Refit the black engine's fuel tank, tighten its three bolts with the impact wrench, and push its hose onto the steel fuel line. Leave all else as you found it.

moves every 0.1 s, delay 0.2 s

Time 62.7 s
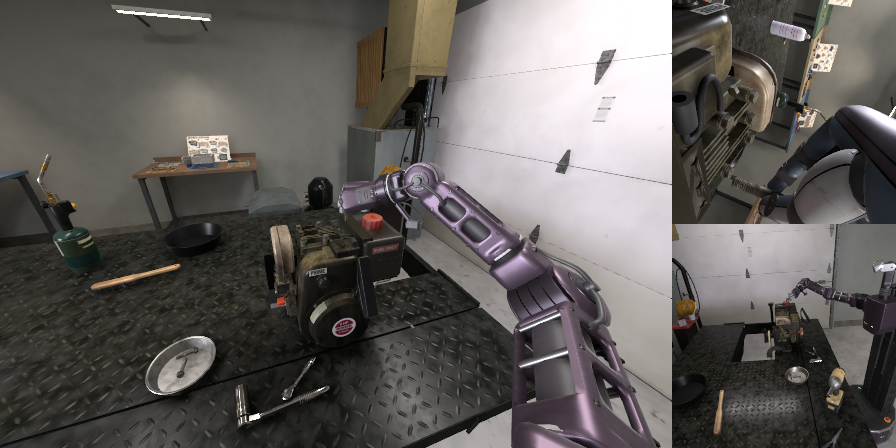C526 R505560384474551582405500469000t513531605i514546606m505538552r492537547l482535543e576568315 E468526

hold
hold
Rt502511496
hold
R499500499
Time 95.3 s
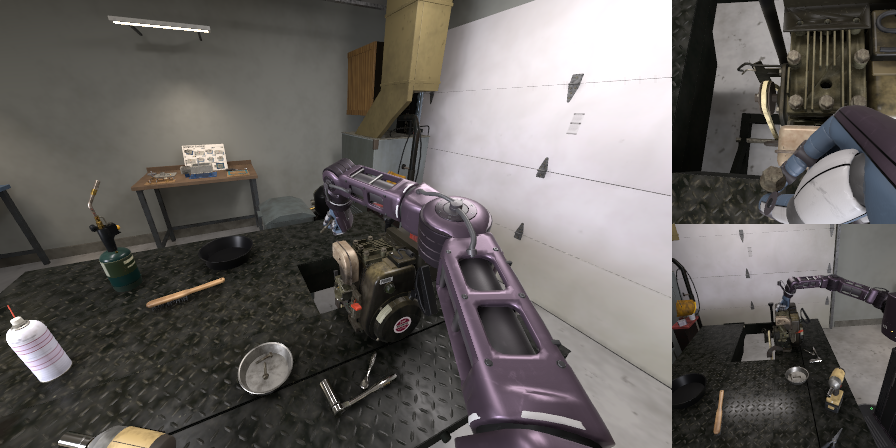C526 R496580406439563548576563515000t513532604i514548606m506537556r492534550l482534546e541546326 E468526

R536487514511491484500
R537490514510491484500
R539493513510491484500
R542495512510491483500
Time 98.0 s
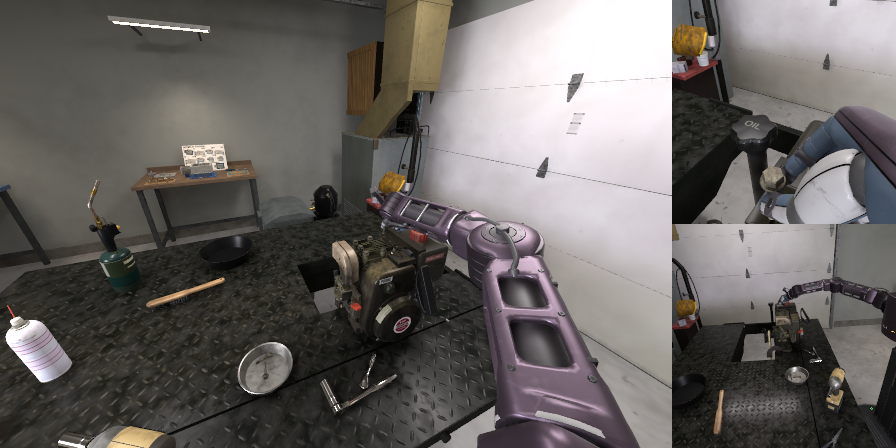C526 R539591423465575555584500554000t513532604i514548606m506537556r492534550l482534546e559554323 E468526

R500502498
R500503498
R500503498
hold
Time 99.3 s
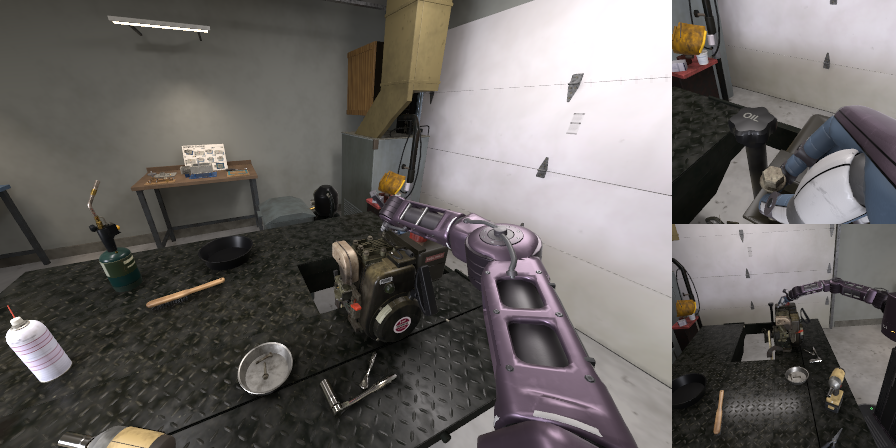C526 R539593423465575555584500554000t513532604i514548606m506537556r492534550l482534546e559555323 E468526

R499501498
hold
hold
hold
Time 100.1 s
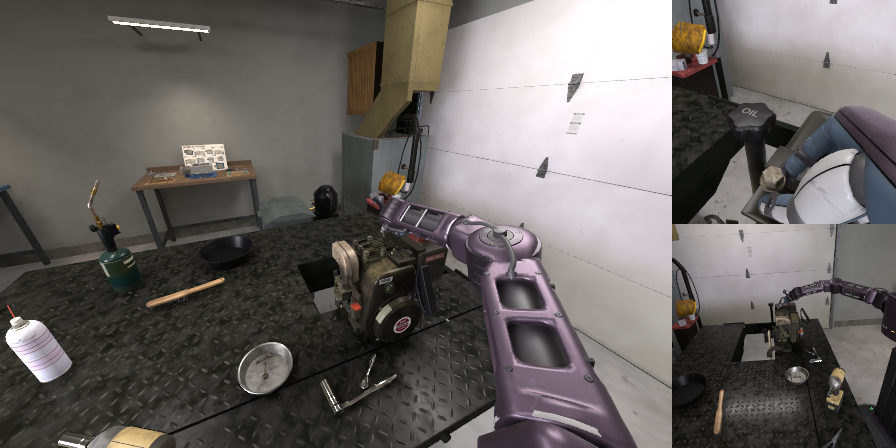C526 R539594423465575555584500554000t513532605i514548607m506537556r492534550l482534546e560556323 E468526

Rt500495499i499505499
Rt500491500i499509499m500500502r500500502l500500501
Ri499506500m500501503l500499502
Rl501499503
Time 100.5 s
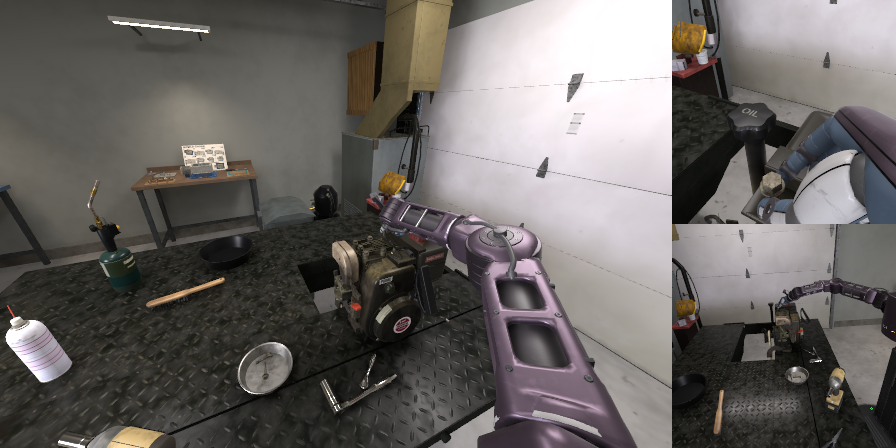C526 R539594423465575555584500554004t513528604i513552606m506537557r492534550l482534546e560556323 E468526

Rt500499500m499500502r500500502
Rl500500501
Rm500500501r500500502l500500501
Ri500499500m500500501l500500501
Rm500500501l500500501
Rr500500501
Rm500500501
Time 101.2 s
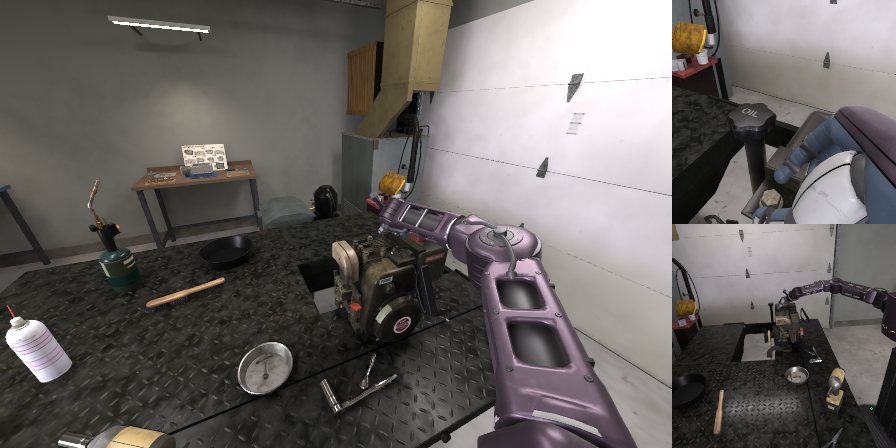C526 R539594423465575555584500554012t513522605i513556606m505537561r492534555l482533550e560556323 E468526

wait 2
R502490495t500504499i501495499m500499501
R502479492500500501500t501510498i502489497m500499499r500500499l500500499
R497469489498501503500t500504499i500495499m500499500r500499500l501500500
R488464488496503506500t499498501i499503501m500500501
R478462487493505510500r500500501l500500501
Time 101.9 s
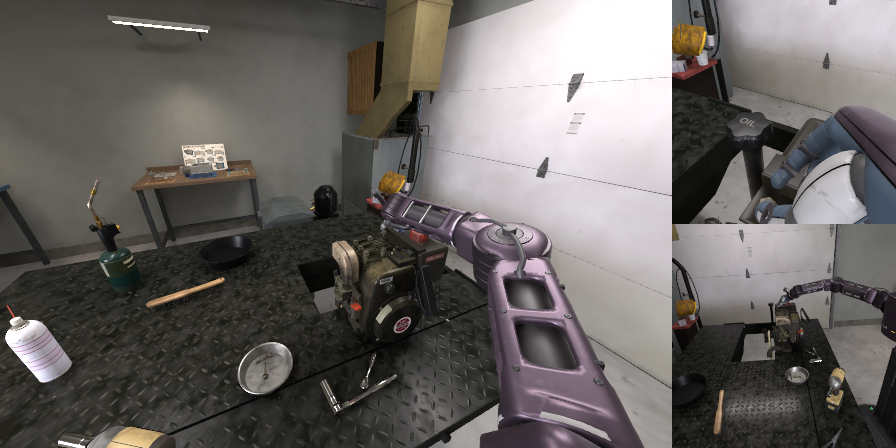C526 R540590422464575555584500554002t513528603i514549604m505536561r492534555l482533549e561554322 E468526

R471464487491506512500
R468469486490507513500t500499500e478480503
R468476485490507512500i500501500
R471482484490507511500
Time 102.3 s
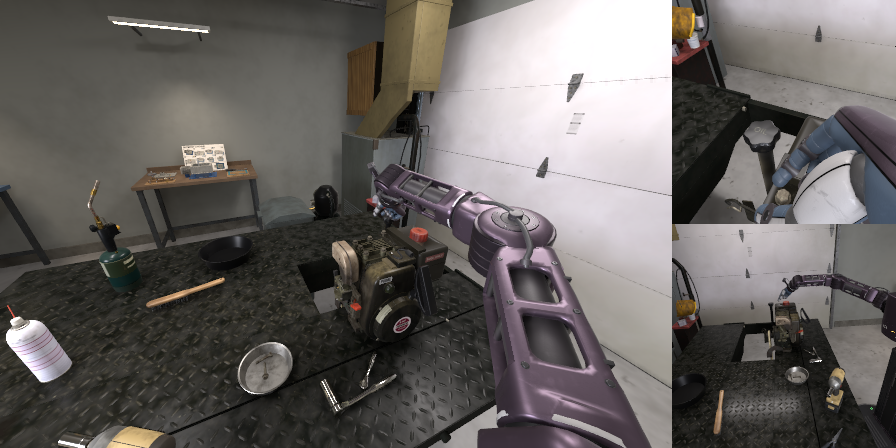C526 R531576417458575551586516548008t512524605i513554605m505537563r492534556l482533550e559548322 E468526

R474487485491506510500
R480492488493505508500
R486494491495503506500
R492497494
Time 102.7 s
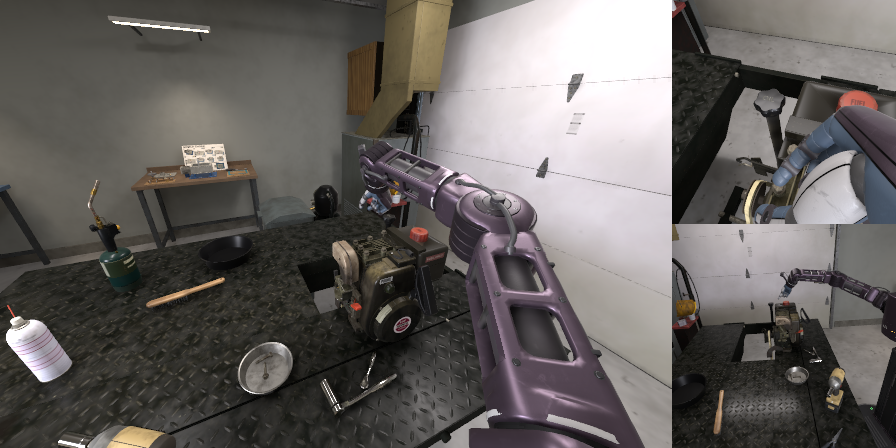C526 R520569411451574545586536536009t513524604i513554605m505537563r492534556l482533550e550542323 E468526

hold
hold
hold
hold
hold
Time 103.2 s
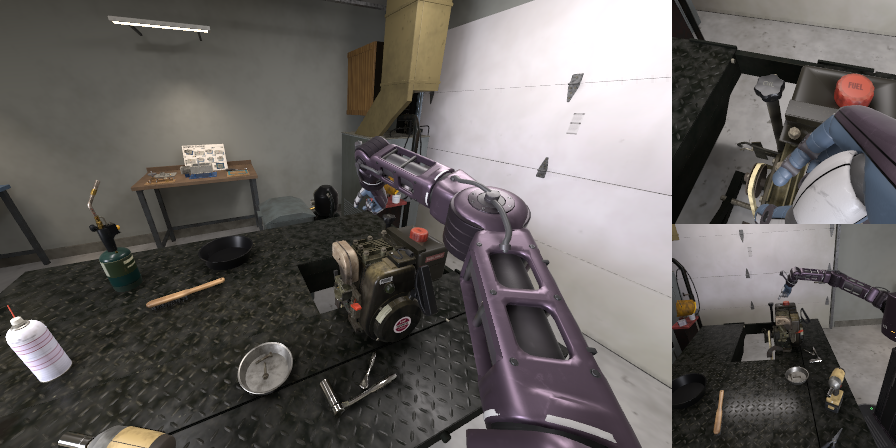C526 R517569410449574543586539534009t513524604i513554605m505537563r492534556l482533550e549541323 E468526

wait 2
B501499503
R501499498500501500500 B505496513
R500500499 B511492527
B517487541
B521484552
B525482562
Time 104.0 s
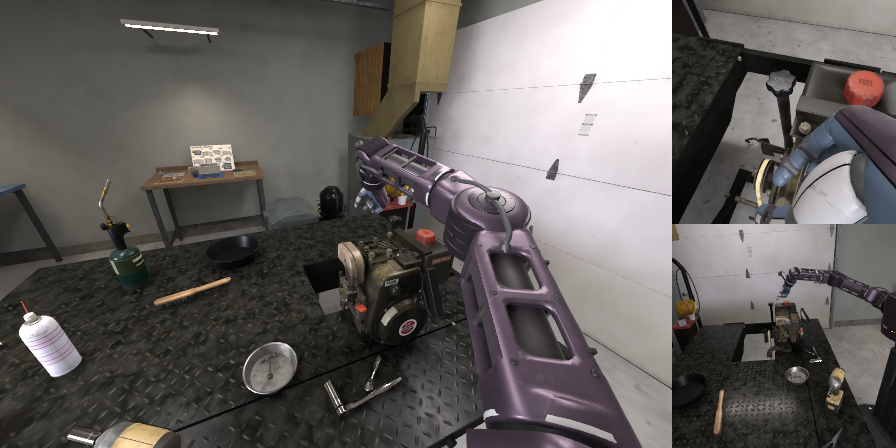C526 R518568411449574544586539533009t513524604i513554605m505537563r492534556l482533550e547542326 E468526

B529480570
B531478575
B531478576
B531479574
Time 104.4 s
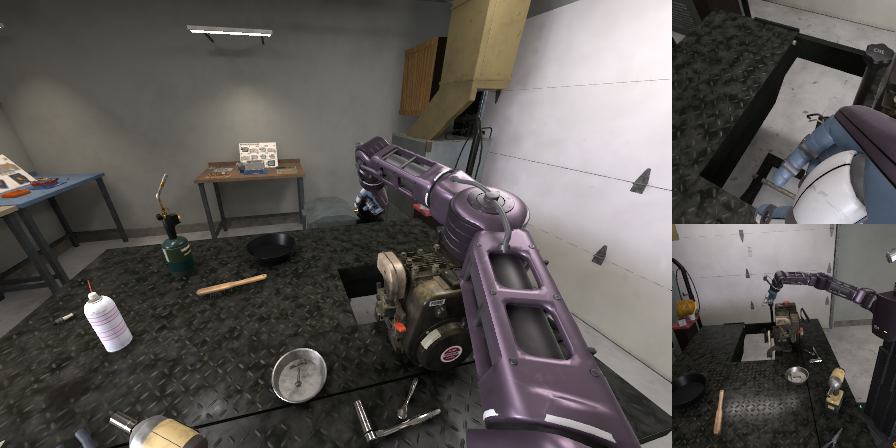C526 R518569411449574544586539533009t513524604i513554605m505537563r492534556l482533550e545542327 E468526

B530479572
B526481565
B521484554
B517488542
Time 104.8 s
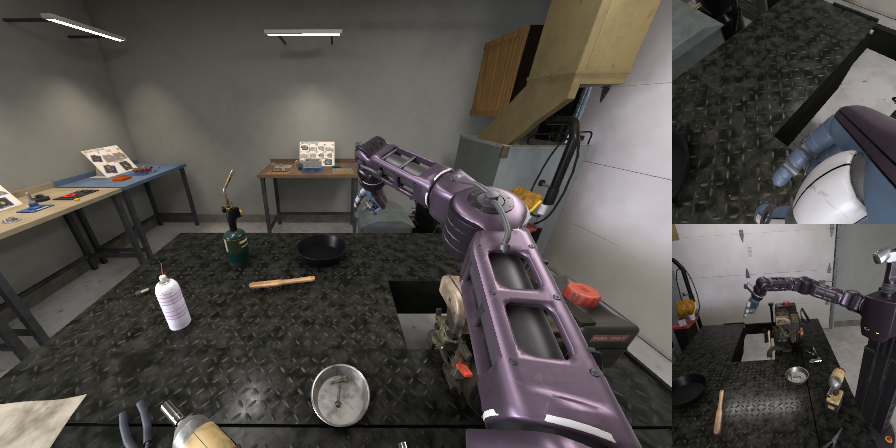C526 R517569410449574544586539533009t513524604i513554605m505537563r492534556l482533550e548541323 E468526

B512491529
B506495516
hold
hold
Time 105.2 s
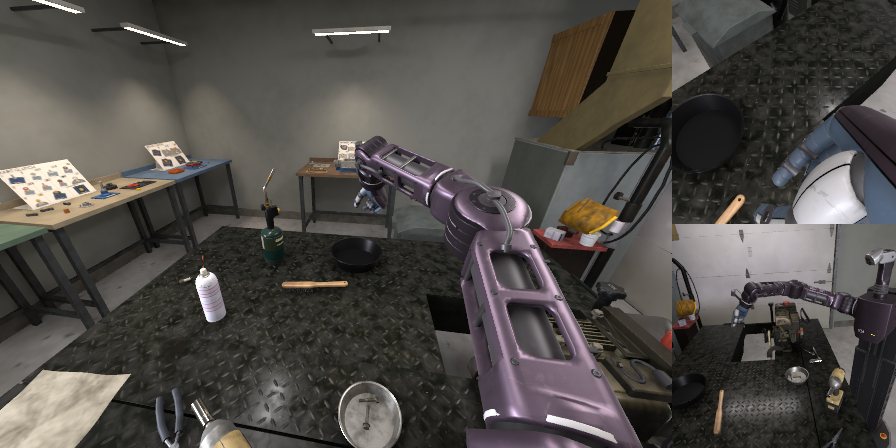C526 R518569410450574544586539533009t513524604i513554605m505537563r492534556l482533550e549541322 E468526

hold
hold
hold
hold
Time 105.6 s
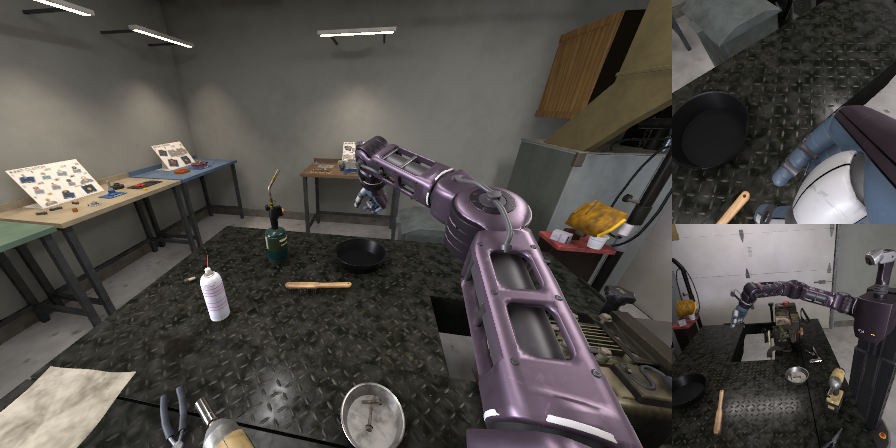C526 R518569410449574544586539533009t513524604i513554605m505537563r492534556l482533550e549541323 E468526

hold
hold
E499503
E493521
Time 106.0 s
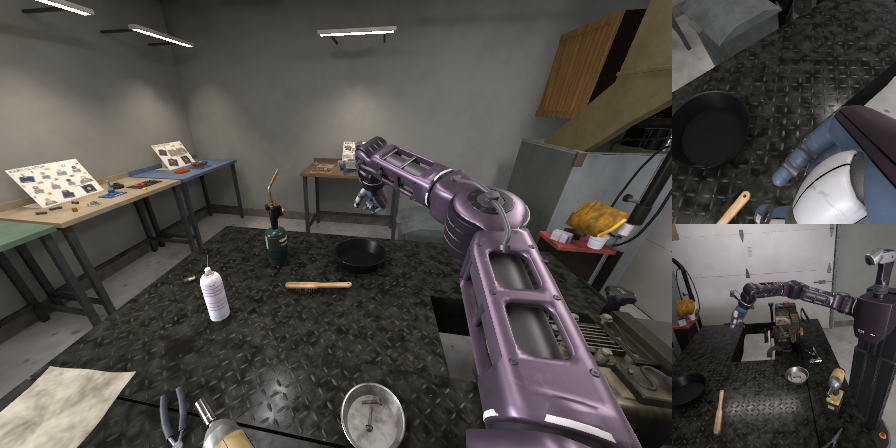C526 R518569410449574544586539533009t513524604i513554605m505537563r492534556l482533550e549541323 E468526

E482551
E470584
E462604
E461605
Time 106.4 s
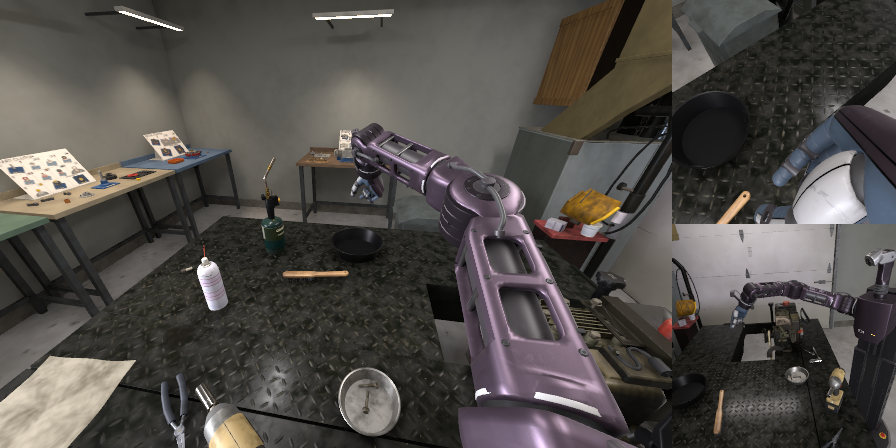C532 R510566411448574542585539537009t513524604i513554605m505537563r492534556l482533550e545539325 E466532

E469585
E481552
hold
hold
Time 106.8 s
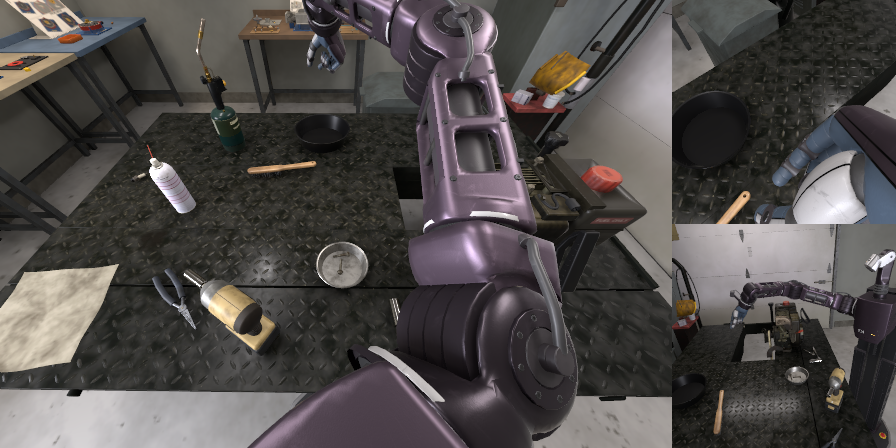C556 R483557413442574533578539549009t513524604i513554605m505537563r492534556l482533550e529530333 E457556

hold
hold
hold
hold
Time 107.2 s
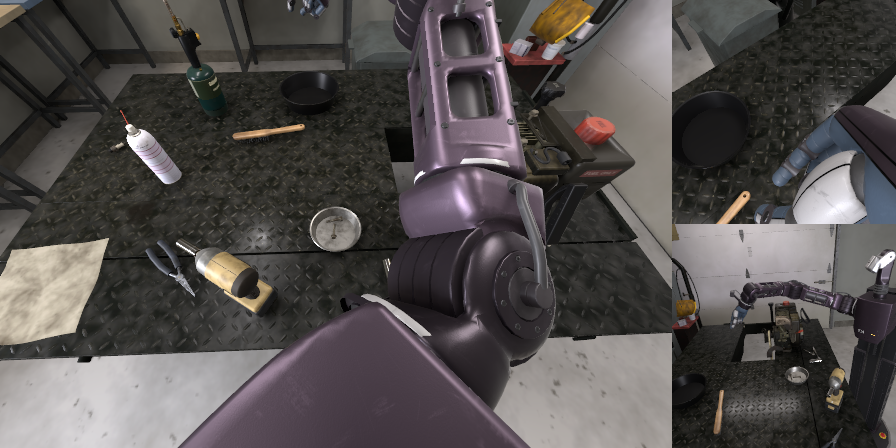C559 R479556413441574532577539550009t513524604i513554605m505537563r492534556l482533550e528528334 E456559

R494501492497502501500
R488503485494504503500e495495498
R480506475490506505500e493489496
R476508469488507507500e493488496
R475511466486509507500e491492497
R477516465484510507500e492495498
